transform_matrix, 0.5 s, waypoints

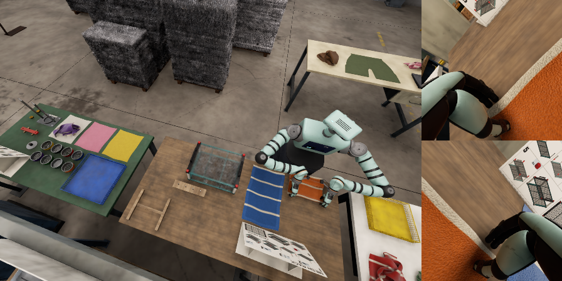R 459 -92 820, 0 0 -100, 100 1 0, 30, tips 13 18 104, 17 60 105, 4 60 105. L 458 128 820, 0 0 -100, -100 0 0, 30, tips 13 -18 105, 18 -60 105, 3 -61 105. Base. Camera 1001 -597 2125, -51 -15 -85, -31 95 2
right matrix: -0.013 1.000 -0.002 0.459 1.000 0.013 -0.002 -0.092 -0.002 -0.002 -1.000 0.820; gripper: 0.030; thumb: 0.013 0.018 0.104; index: 0.017 0.060 0.105; middle: 0.004 0.060 0.105
left matrix: 0.003 -1.000 -0.004 0.458 -1.000 -0.003 -0.004 0.128 0.004 0.004 -1.000 0.820; gripper: 0.030; thumb: 0.013 -0.018 0.105; index: 0.018 -0.060 0.105; middle: 0.003 -0.061 0.105
base: 0.000 0.000 0.000

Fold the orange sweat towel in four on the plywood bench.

right matrix: -0.013 1.000 -0.002 0.459 1.000 0.013 -0.001 -0.092 -0.001 -0.002 -1.000 0.819; gripper: 0.022; thumb: 0.013 0.023 0.104; index: 0.017 0.055 0.105; middle: 0.004 0.055 0.105
left matrix: 0.002 -1.000 -0.004 0.457 -1.000 -0.002 -0.004 0.128 0.004 0.004 -1.000 0.819; gripper: 0.023; thumb: 0.013 -0.022 0.105; index: 0.018 -0.055 0.105; middle: 0.003 -0.057 0.106
